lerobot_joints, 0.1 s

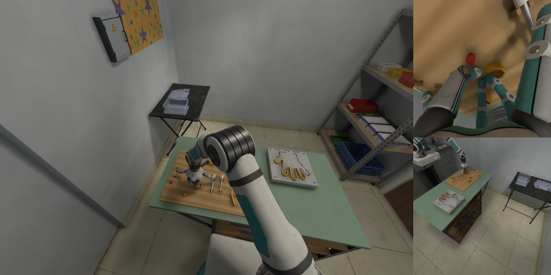R joints -41 50 96 1 33 -139, 480 365 858, 0 1 -100, -100 2 0, 7, tips 0 -11 147, 113 -37 129, 7 9 147, -7 10 147, -113 -37 129. Torso joints 763. Base. Head 11 44. Camera 23 206 1713, 70 14 -70, 20 -98 0
{"j1.pos": -40.7, "j2.pos": 50.4, "j3.pos": 95.9, "j4.pos": 0.7, "j5.pos": 33.4, "j6.pos": -138.6, "grip.pos": 4, "thumb_x.pos": 0.0, "thumb_y.pos": -10.6, "thumb_z.pos": 146.7, "index_x.pos": 113.0, "index_y.pos": -37.1, "index_z.pos": 128.9, "middle_x.pos": 7.0, "middle_y.pos": 9.5, "middle_z.pos": 147.0, "ring_x.pos": -7.3, "ring_y.pos": 9.6, "ring_z.pos": 147.2, "little_x.pos": -112.9, "little_y.pos": -36.6, "little_z.pos": 129.1, "t1.pos": 763.4, "forward.pos": 0.0, "left.pos": 0.0, "turn_left.pos": 0.0, "pan.pos": 11.4, "tilt.pos": 44.2}

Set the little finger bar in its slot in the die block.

{"j1.pos": -40.7, "j2.pos": 50.4, "j3.pos": 95.9, "j4.pos": 0.7, "j5.pos": 33.4, "j6.pos": -138.6, "grip.pos": 0, "thumb_x.pos": 0.0, "thumb_y.pos": -5.6, "thumb_z.pos": 146.7, "index_x.pos": 113.2, "index_y.pos": -37.2, "index_z.pos": 128.8, "middle_x.pos": 3.0, "middle_y.pos": 4.5, "middle_z.pos": 147.0, "ring_x.pos": -3.3, "ring_y.pos": 4.6, "ring_z.pos": 147.2, "little_x.pos": -113.2, "little_y.pos": -36.2, "little_z.pos": 129.3, "t1.pos": 763.4, "forward.pos": 0.0, "left.pos": 0.0, "turn_left.pos": 0.0, "pan.pos": 11.4, "tilt.pos": 44.2}
